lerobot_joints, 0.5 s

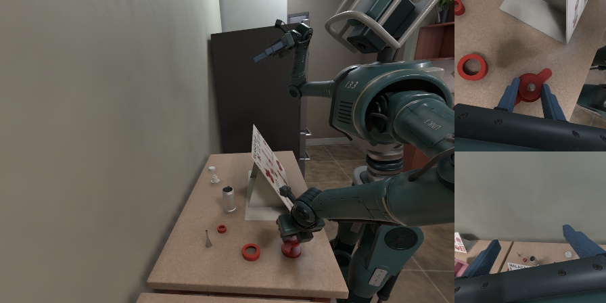R joints 81 46 -19 126 -101 91 44, 414 -161 578, 76 55 -34, 52 -83 -17, 110. L joints -1 93 -43 131 -105 28 -27, 282 269 65, 22 -45 -86, -91 -42 -1, 38. Torso joints 503. Base. Camera 270 810 555, 30 -88 -36, -95 -29 -10
{"right_j1.pos": 81.3, "right_j2.pos": 46.3, "right_j3.pos": -19.0, "right_j4.pos": 126.2, "right_j5.pos": -101.1, "right_j6.pos": 90.5, "right_j7.pos": 44.0, "right_grip.pos": 100, "left_j1.pos": -1.1, "left_j2.pos": 92.5, "left_j3.pos": -42.7, "left_j4.pos": 131.4, "left_j5.pos": -105.0, "left_j6.pos": 28.2, "left_j7.pos": -27.2, "left_grip.pos": 34, "t1.pos": 503.1, "forward.pos": 0.0, "left.pos": 0.0, "turn_left.pos": 0.0}

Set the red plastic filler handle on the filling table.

{"right_j1.pos": 81.3, "right_j2.pos": 46.3, "right_j3.pos": -19.1, "right_j4.pos": 126.2, "right_j5.pos": -101.1, "right_j6.pos": 90.5, "right_j7.pos": 44.0, "right_grip.pos": 100, "left_j1.pos": -1.3, "left_j2.pos": 92.0, "left_j3.pos": -42.8, "left_j4.pos": 131.0, "left_j5.pos": -105.3, "left_j6.pos": 28.2, "left_j7.pos": -27.4, "left_grip.pos": 54, "t1.pos": 503.1, "forward.pos": -0.2, "left.pos": 0.2, "turn_left.pos": 0.0}
